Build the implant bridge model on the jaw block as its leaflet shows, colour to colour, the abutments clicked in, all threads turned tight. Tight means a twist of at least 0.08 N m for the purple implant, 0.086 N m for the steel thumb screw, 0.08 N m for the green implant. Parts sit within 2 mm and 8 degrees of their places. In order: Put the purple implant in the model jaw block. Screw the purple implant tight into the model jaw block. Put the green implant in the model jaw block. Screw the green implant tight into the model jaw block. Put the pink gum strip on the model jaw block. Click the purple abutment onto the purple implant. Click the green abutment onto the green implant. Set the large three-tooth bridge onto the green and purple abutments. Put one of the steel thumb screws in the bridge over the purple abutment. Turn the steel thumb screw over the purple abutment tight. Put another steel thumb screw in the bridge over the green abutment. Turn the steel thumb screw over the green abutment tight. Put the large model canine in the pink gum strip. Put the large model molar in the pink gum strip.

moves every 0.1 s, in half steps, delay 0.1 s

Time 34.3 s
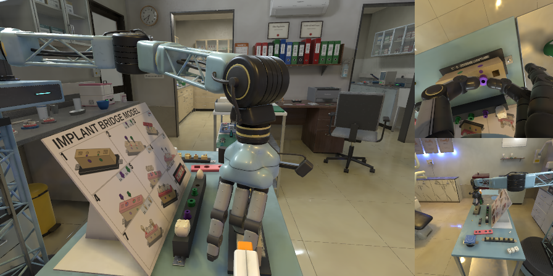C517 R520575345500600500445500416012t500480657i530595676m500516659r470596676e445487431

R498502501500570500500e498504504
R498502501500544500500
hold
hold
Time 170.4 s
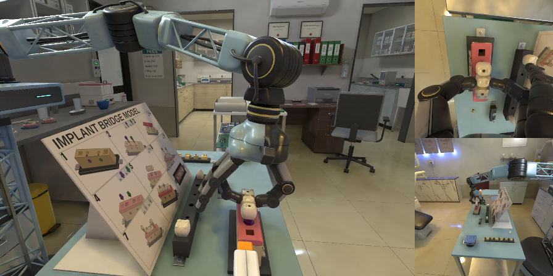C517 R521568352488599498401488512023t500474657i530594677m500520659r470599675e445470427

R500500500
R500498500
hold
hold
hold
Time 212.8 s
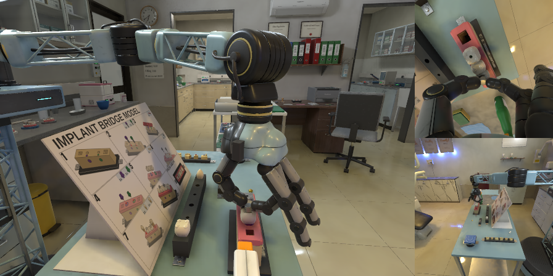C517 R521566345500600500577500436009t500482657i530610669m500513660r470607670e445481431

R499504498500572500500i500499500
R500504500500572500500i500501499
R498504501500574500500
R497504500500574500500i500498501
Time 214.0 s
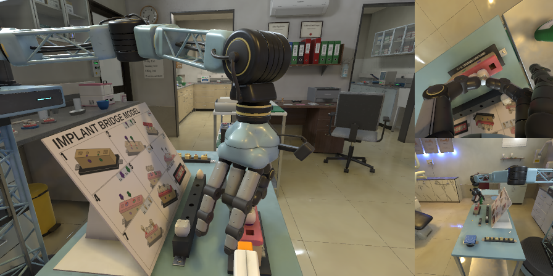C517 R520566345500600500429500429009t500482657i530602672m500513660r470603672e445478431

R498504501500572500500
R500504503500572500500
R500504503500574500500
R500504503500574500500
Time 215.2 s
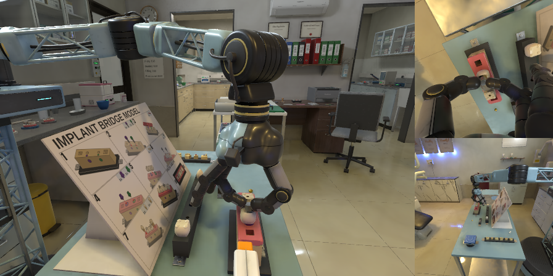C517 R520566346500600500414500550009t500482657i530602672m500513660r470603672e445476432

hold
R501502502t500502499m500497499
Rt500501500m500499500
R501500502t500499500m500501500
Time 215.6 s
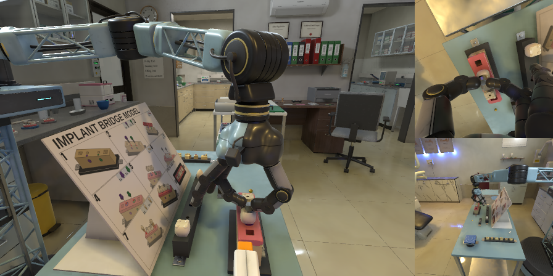C517 R520566346500600500413500550009t500482657i530602672m500514660r470603672e445476432

hold
Rt500499500m500501500
Rt500498500m500501500
Rt500497500m500503500
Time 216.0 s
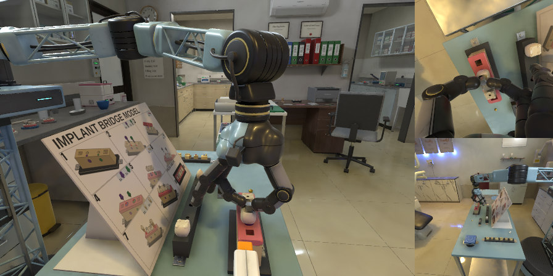C517 R520565346500600500413500550011t500481657i530602672m500515660r470603672e445476432

Rt500497500
R500498500
Rt500500501i500509495m500502500r500509495
Rt500501500i500515490r500515491
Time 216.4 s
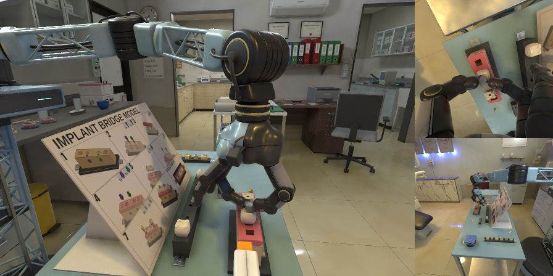C517 R520565346500600500413500550017t500478657i530603672m500518660r470603672e445476432

Rt500501500i500516489r500516489e503524503
Ri500512492r500511491e501538510
Ri500507494r500507494e502540506
Ri500504496r500505496
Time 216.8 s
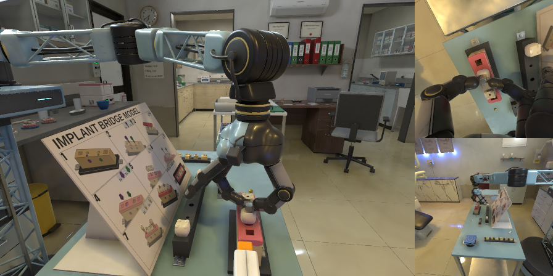C517 R520565346500600500413500550017t500479657i530621660m500519660r470621661e445480433

Re503536503
R499500498500500500500i500503498r500501499
Ri500501500
R500500500i500501500
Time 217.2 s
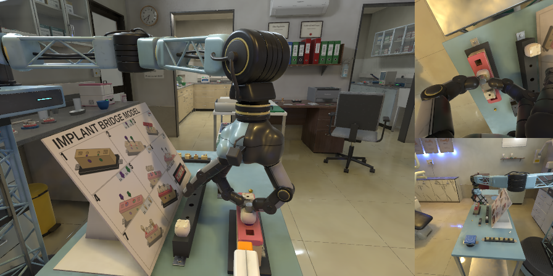C517 R520565346500600500413500549017t500479657i530625656m500519660r470623659e445487434

Rr500503498
hold
Rr500501498
Rr500501499
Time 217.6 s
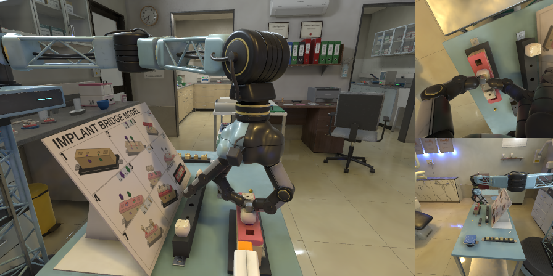C517 R520565346500600500413500549017t500479657i530624658m500519660r470624657e445487434

hold
R500502500
R500506500
R500506500
hold
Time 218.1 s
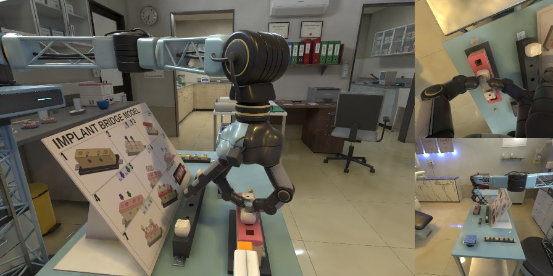C517 R520566346500600500413500549017t500479657i530624658m500519660r470625656e445487434

R500500500
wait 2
R500504500
R500508500
R500510500
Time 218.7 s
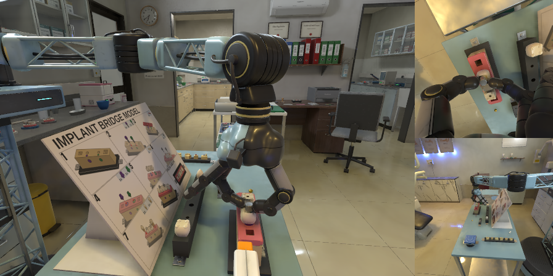C517 R520567346500600500413500549017t500479657i530624658m500519660r470625656e445487433

R500510500
R500514500t500500501
R500518500
R498522501t500499502i500501499m500502502
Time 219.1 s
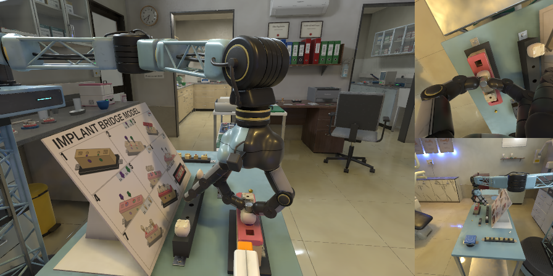C517 R520568346500600500413500549016t500479656i530624658m500518658r470625656e445487433

R498524501t500500501i500499500m500499501r500498502
R498528501t500501501i500496503m500497501r500493506
R498532501i500494505m500498501r500493506e500526500
R502502499i500496503r500492506
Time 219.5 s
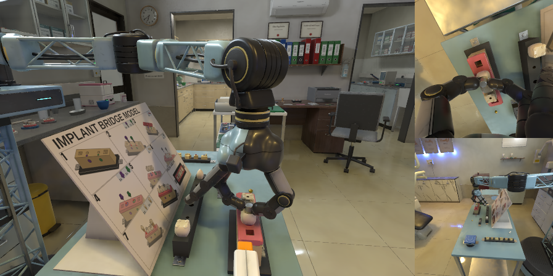C517 R520568346501600500413501549015t500480655i530619662m500518657r470623659e445488433

R500500500i500498501r500492506
Ri500499500m500499501r500492506
R498504501t500501500m500498500r500492505
Rt500502500m500498500r500493505
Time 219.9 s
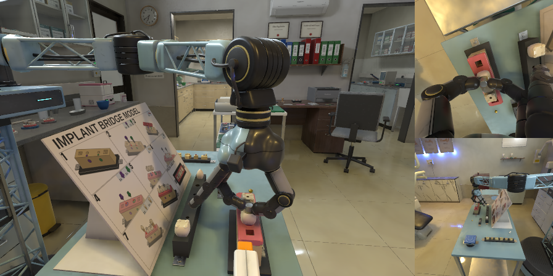C517 R520568346500600500413500549013t500480656i530609669m500516658r470613666e445488433

Ri500505497r500494503
R498502501t500499502i500506496m500502502r500497502
R498492501i500510493r500506496
R498484501t500499501i500510492r500512492
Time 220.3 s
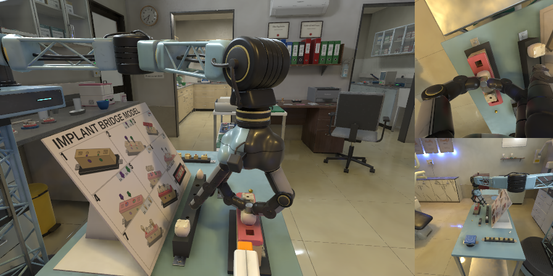C517 R520568346500600500413500550012t500480657i530609669m500516658r470605671e445488433

Ri500512490r500518487
Ri500511491m500501501
hold
Rt500499500i500504496m500501500r500502498
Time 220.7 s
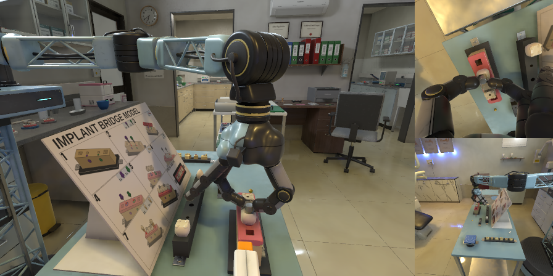C517 R520566346500600500413500549015t500479658i530621660m500518660r470623659e445487433

Ri500501499
Rm500501500
R499498498500494500500r500503497
R496496498500482500500
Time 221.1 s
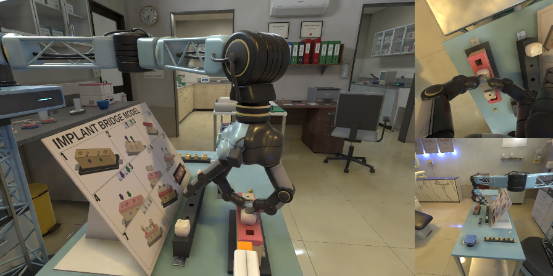C517 R520566346500600500413500549017t500479658i530625657m500519660r470622659e445487433

R497496497500462500500
R499498498500440500500e500500500
R500500497500430500500
R500502500500428500500e500502500
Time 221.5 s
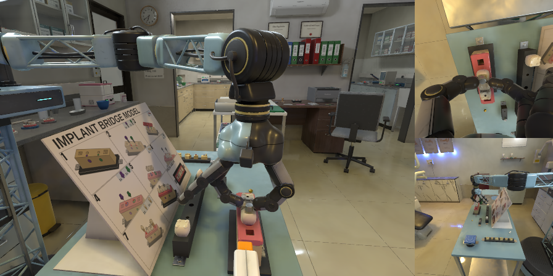C517 R520565345500600500403500524017t500479658i530625657m500519660r470622659e445486433

R502500499500428500500
R502500499500428500500e500498497
R502498499500428500500
R500500500500430500500e500502500
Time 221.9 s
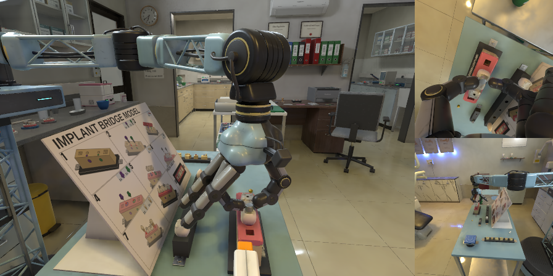C517 R520565345500600500405500470017t500479658i530625657m500519660r470622659e445485433

R500498500500430500500
R500500500500428500500e500502500
R502498499500428500500
R502500499500428500500
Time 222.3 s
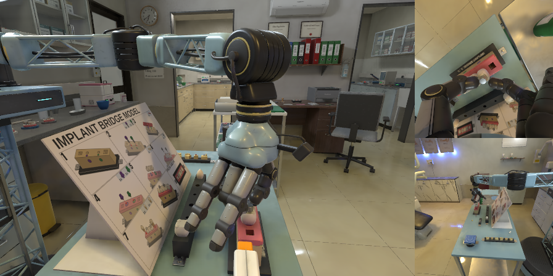C517 R520565345500600500434500425017t500479658i530625657m500519660r470622659e445485432

R503498500500428500500e498498501
R501498502500430500500
R501500502500430500500e500500500
R500500500500428500500
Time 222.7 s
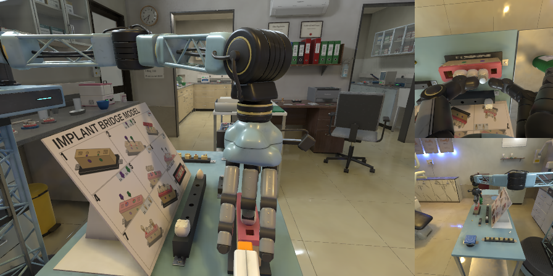C517 R521565345500600500482500402017t500479658i530625657m500519660r470622659e445484432

R500500500500428500500e498496501
R501498502500428500500
R501500502500428500500e500500500
R501498502500430500500
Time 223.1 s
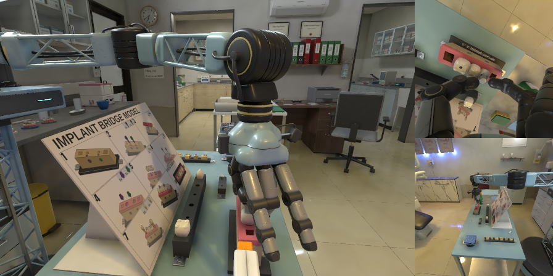C517 R521565345500600500536500407017t500479658i530625657m500519660r470622659e445483432

R500502503500430500500e498498504
R501500502500428500500
R500500500500428500500e498498501
R500498500500428500500
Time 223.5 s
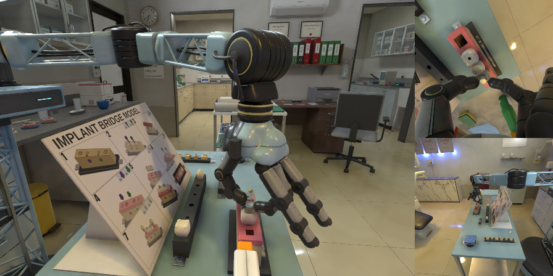C517 R521565346500600500579500438017t500479658i530625657m500519660r470622659e445482432

R498500501498428501500e500502503
R498498501500430500500
R498502501500430500500e500500503
R498498501500428500500
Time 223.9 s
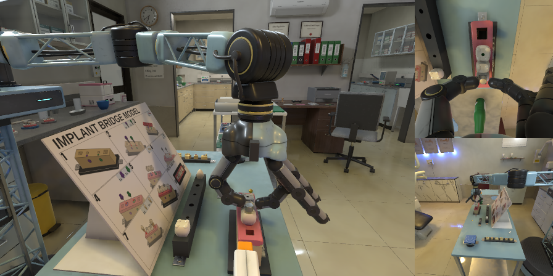C517 R521565346500600500599500488017t500479658i530625657m500519660r470622659e445482432

R498500501500428500500e500498500
R498500501500430500500
R498500501498430501500e500498503
R498496501500432500500
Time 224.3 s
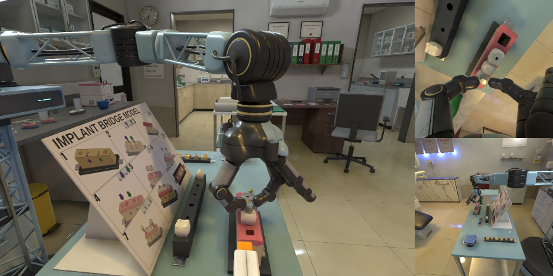C517 R521566346500600500591500541017t500479658i530625657m500519660r470622659e445481432

R497500500500456500500
R500500497500484500500
hold
hold
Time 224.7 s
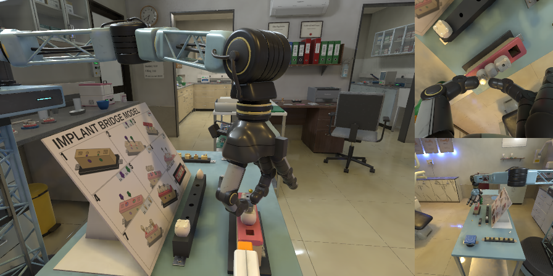C517 R521565346500600500573500569017t500479658i530625657m500519660r470622659e445480432

R500500500500502500500t500501500m500498500r500502498
R502500499500506500500t500505500m500495500
R502500499500512500500m500495500e500510500
R500500497500522500500t500504500m500495500r500503497
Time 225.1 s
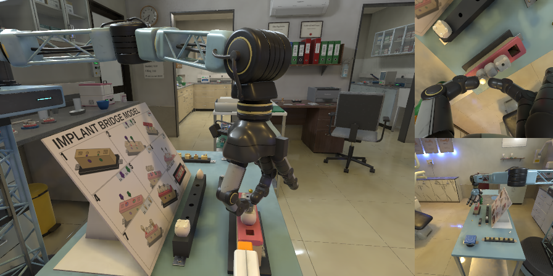C517 R521565346500600500574500567014t500480658i530625657m500517660r470622660e445480432

R502500499500542500500t500499500m500495500
R502500499500562500500t500499500m500498499e498504501
R500502500500570500500t500502498i500495504m500496497r500500499
R499502498500572500500t500502499i500493506r500497502e498510504
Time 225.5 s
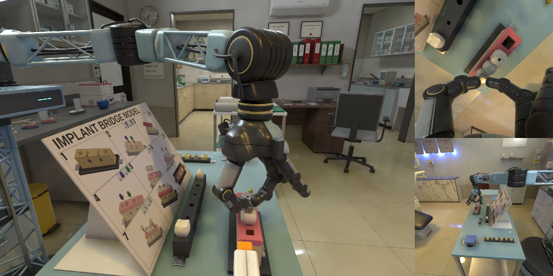C517 R521565346500600500591500542009t500481658i530625657m500513661r470621660e445481432

R499502498500572500500t500503499i500493506m500496498r500496503
R499502498500572500500i500492506r500498502
R499502498502570499500i500492506r500499500e500504500
R499502498502570499500i500492506
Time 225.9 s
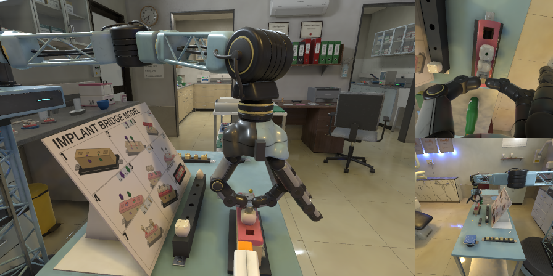C517 R521565346500600500599500489008t500482657i530617664m500513659r470612667e445482432

R499502498500572500500i500492505r500499501e498506504
R497504497500572500500i500495503m500496499r500494504
R497504500500570500500r500494504e500506503
R496502498500570500500i500497502r500500499
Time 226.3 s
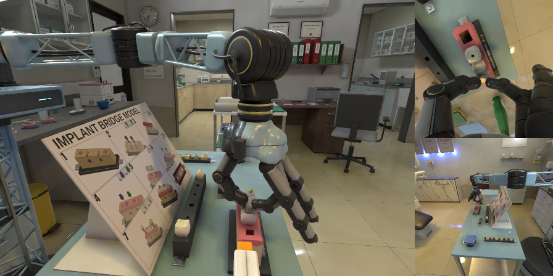C517 R521565345500600500580500439008t500482657i530607670m500513659r470612667e445483432

R497502500500570500500e500506503
R497504500500572500500
R496504498500572500500e500508503
R496504498500572500500
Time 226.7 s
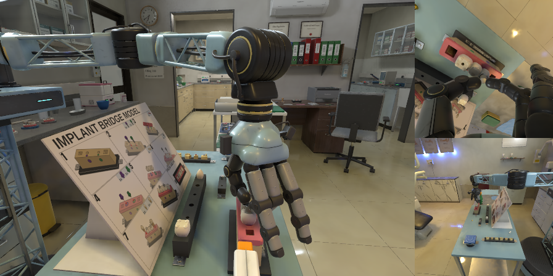C517 R521565345500600500538500407008t500483657i530604672m500513660r470606672e445483432

R497504500500570500500e500508503
R496504501500570500500
R496504501500572500500e498504507
R496504501500572500500
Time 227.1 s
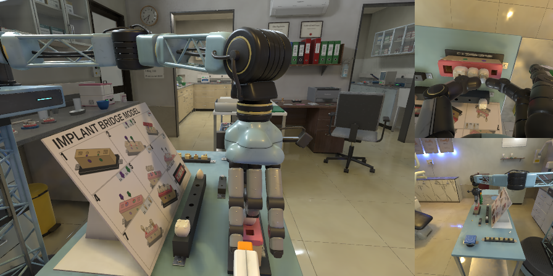C517 R521565345500600500485500401008t500482657i530604672m500513660r470606671e445484432

R496502501500570500500e501508502
R496502501500570500500
R497504503500572500500
R497504503502572499500
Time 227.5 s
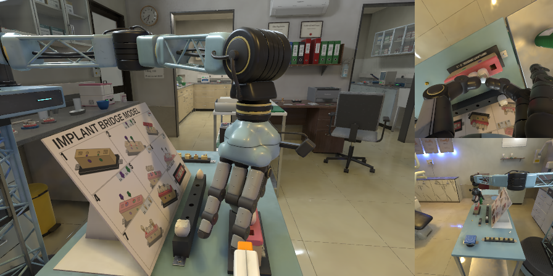C517 R520565345500600500436500423008t500482658i530604672m500513660r470606671e445485433

R497504503500570500500
R497504503500570500500e501516504
R497504503500572500500
R498504501500572500500e500508503
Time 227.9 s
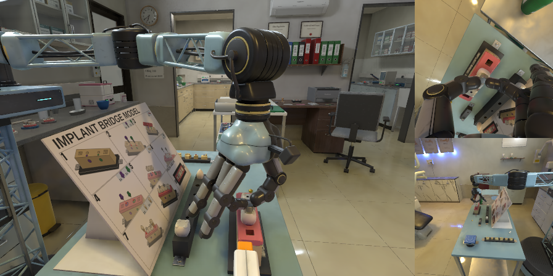C517 R520565346500600500406500467008t500482658i530604672m500513660r470606671e445485433

R500504503500570500500
R500504503500566500500e500504503
R498504501500542500500
hold
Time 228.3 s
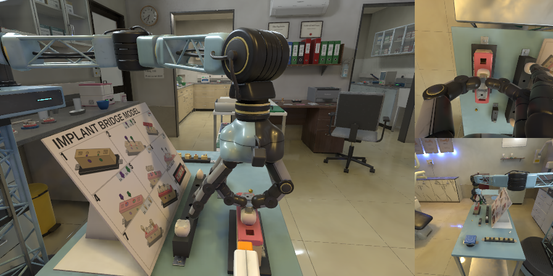C517 R520565346500600500402500519008t500482658i530604672m500512660r470606671e445485434

hold
hold
Rt500502499m500499500r500503498
R499504498501494502500t500501500m500499500r500501500
R499504498501492502500t500499500m500501500
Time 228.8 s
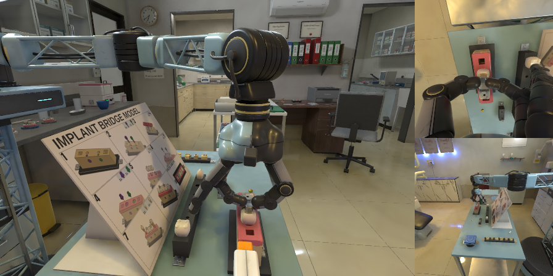C517 R520565346500600500403500525008t500482658i530604672m500512660r470606672e445486434

R499504498500488500500
R500502500500482500500t500498500m500502500r500499500
R500502500500472500500t500498500i500501499m500503500r500501499e502506499
R499502498500452500500t500495500m500505500
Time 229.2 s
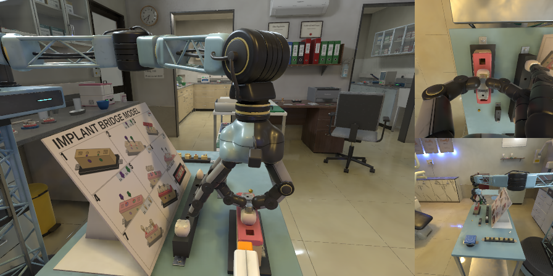C517 R520565346500600500401500517010t500481657i530604672m500513659r470606671e445485433

R499500498500434500500t500497500i500507496r500507496e500500500
R499498498500426500500t500499500i500513491r500511493
R500500497500424500500i500514490m500502500r500513490e502502496
R502498499500424500500i500512491r500508494
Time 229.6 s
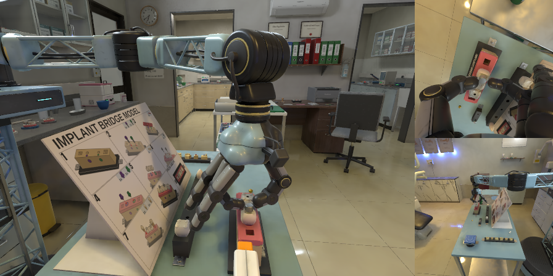C517 R520566346500600500404500473017t500477657i530611668m500518659r470613667e445485433

R500500500500424500500i500508493m500501501e500496500
R500500500500424500500r500505496
R502500499500424500500i500502498r500505496e500498497
R502498499500426500500i500505496
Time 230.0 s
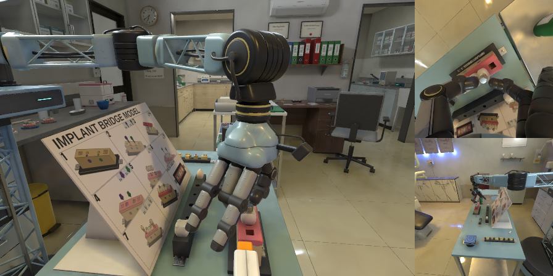C517 R520566345500600500434500424018t500478657i530620661m500519660r470621660e445485433

R500500500500426500500i500505496r500502498
R500498500500426500500e500500500
R500500500500424500500i500501499
R503502500500424500500
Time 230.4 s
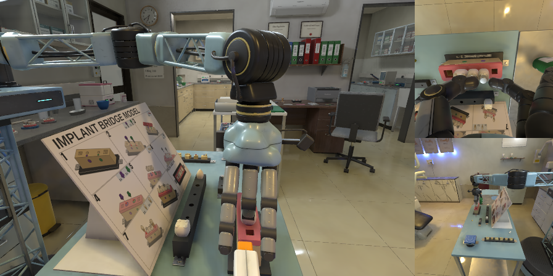C517 R520565345500600500485500401019t500478657i530624658m500519660r470624657e445484432

R501498502500426500500
R500498500500426500500i500502498
R501500502500424500500e500514503
R501500502500424500500
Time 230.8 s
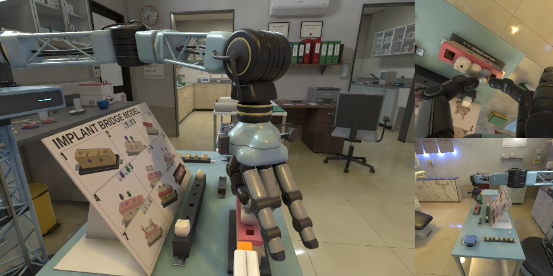C517 R521565345500600500541500409018t500478657i530623659m500519660r470624657e445481432

R500502503498424501500e501506502
R500498500500426500500
R500500500500426500500i500503497e500502500
R500500500500426500500
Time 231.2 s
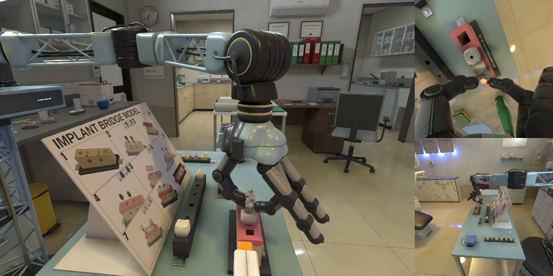C517 R521565346500600500584500446018t500478657i530623659m500519660r470624657e445483432

R498500501500424500500
R498498501500424500500e500494500
R498500501498426501500
R501500502498426501500e500500503
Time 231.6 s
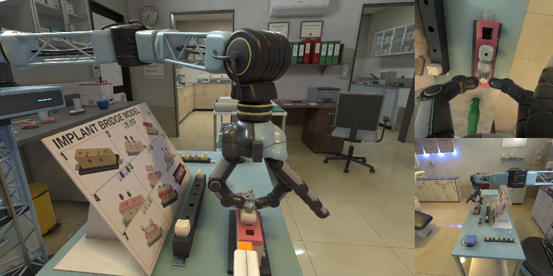C517 R521565346500600500600500500018t500478657i530622659m500519660r470624657e445482432

R500498500500424500500
R497500500500424500500e502500499
R497504500500430500500
R501500502500458500500
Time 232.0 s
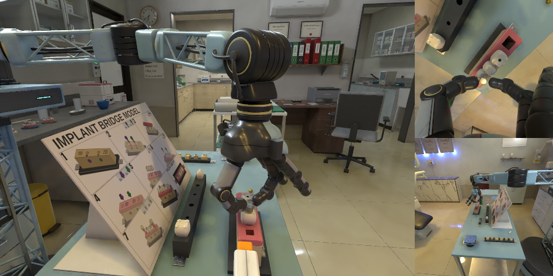C517 R521565346500600500584500554018t500478657i530622659m500519660r470624657e445481432

R500496500500486500500
hold
R500500500
Rt500502501i500502498m500498500
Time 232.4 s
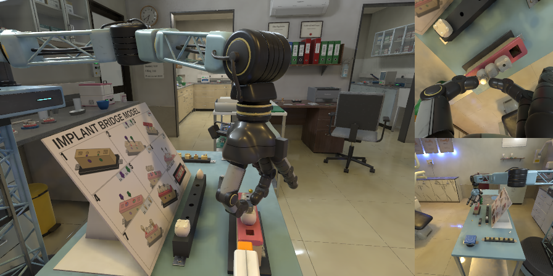C517 R521566346500600500572500569018t500478657i530622659m500519660r470624657e445481432

R500498500500502500500t500505501m500495500
R502500499500506500500t500505500m500495499
R502500499500512500500t500505500i500503497m500495500
R500500500500522500500t500499500m500495500
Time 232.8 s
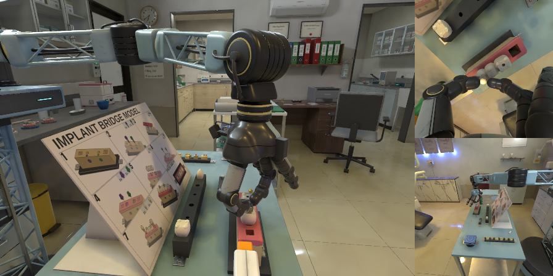C517 R521565346500600500574500567011t500481658i530621660m500516660r470624657e445481432

R500500500500544500500t500499499m500499499e498506504
R500502500500564500500t500501498i500501499m500497497r500496503
R500502497500572500500t500503498i500498502m500497497r500493506e500510500
R500500497500572500500i500495504m500496499r500492506
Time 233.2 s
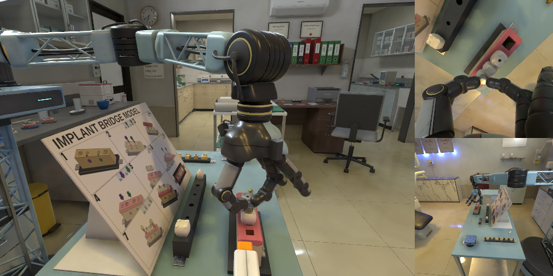C517 R521566346500600500591500542010t500481658i530621661m500514660r470623658e445481432

R499502498500572500500i500495504r500492506e500506500
R499502498502572499500i500496503r500492506
R499504498502574499500i500496503m500497499r500492505e500506500
R499504498500574500500r500492505
